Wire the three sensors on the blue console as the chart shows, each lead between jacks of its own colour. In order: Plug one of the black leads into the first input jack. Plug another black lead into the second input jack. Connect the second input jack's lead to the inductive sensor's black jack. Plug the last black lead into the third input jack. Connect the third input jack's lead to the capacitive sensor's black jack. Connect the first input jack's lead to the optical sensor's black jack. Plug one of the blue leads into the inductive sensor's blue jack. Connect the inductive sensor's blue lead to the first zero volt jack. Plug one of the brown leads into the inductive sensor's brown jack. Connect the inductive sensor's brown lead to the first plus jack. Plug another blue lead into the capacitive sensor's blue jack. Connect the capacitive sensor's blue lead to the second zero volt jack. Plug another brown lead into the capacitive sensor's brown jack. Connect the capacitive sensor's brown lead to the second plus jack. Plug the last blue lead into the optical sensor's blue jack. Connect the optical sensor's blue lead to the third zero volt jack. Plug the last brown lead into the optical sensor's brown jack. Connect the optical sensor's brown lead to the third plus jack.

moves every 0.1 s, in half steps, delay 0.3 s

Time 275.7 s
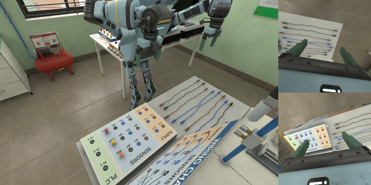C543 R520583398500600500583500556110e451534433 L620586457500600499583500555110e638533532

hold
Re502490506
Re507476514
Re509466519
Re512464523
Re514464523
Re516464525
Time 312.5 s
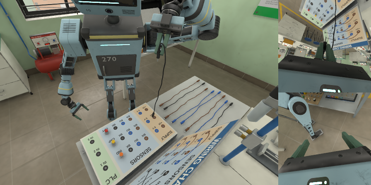C543 R378757440566573481468504405110e362645472 L524551360475576440592500461011e596547426

hold
hold
hold
hold
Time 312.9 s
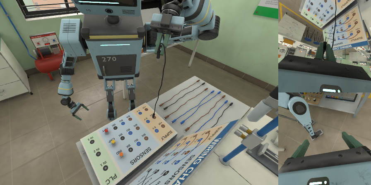C543 R378757440566573481468504405110e362645472 L524551360475576440592500461011e596547426

hold
hold
hold
hold
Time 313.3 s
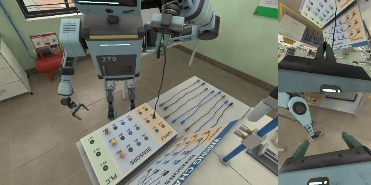C543 R378757440566573481468504405110e362645472 L524551360475576440592500461011e596547426

hold
hold
hold
hold
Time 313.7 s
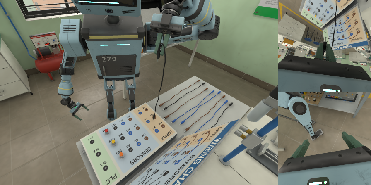C543 R378757440566573481468504405110e362645472 L524551360475576440592500461011e596547426

hold
hold
hold
hold
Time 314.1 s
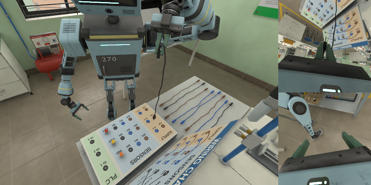C543 R378757440566573481468504405110e362645472 L524551360475576440592500461011e596547426

hold
hold
hold
L511510479
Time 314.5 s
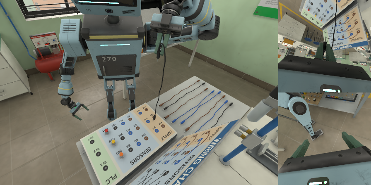C543 R378757440566573481468504405110e362645472 L524551360475576440592500461011e596547426

L521522456
L525534428
L518536410e486518469
L493536404e471512454
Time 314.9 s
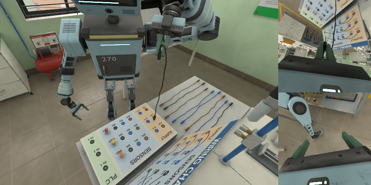C543 R378757440566573481468504405110e362645472 L526553356475577441592500461011e597549425

L467534408e458506445
L446540416e447504440
L434540425e444504442
L429548431e438510440
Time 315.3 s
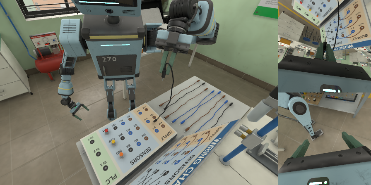C543 R379757440566573481468505405110e362645472 L527560338475577441592500461011e593551419

L427550435e438512446
L425554439
L426560443
L428562447
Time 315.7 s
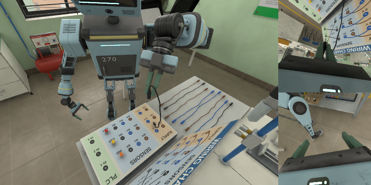C543 R379757440566573481468505405110e361645472 L513570322475577441592500461011e581553406

L428566449
L430572453
L435576457e434530469
L439580460e436532475
